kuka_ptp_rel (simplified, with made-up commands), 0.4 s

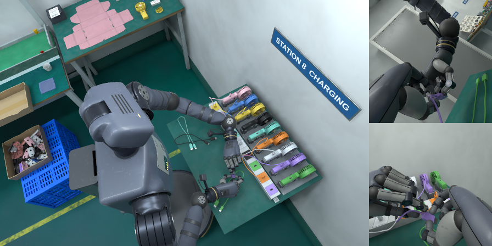R joints -10 33 -53 118 -55 -47 128, 384 -54 98, 49 60 -64, 86 -45 24, 5, tips 17 32 107, 18 59 109, 7 45 63, -10 42 56, -22 42 51. L joints 21 26 -47 86 120 -64 -115, 385 -34 124, 4 -77 -64, 42 59 -69, 8, tips 15 -31 124, 15 -64 125, 7 -44 74, -10 -40 66, -21 -39 60. Torso joints 815. Base. Camera 234 -307 1224, -1 47 -88, 96 -25 -14

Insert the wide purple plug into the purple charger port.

R: PTP_REL {A1 -0.03, A2 -0.02, A3 -0.04, A4 0.11, A5 -0.03, A6 -0.10, A7 -0.10}
R: GRIP(0.0)
L: PTP_REL {A1 0.06, A2 -0.42, A3 -1.46, A4 -0.95, A5 0.62, A6 1.06, A7 -1.12}
L: GRIP(8.0)
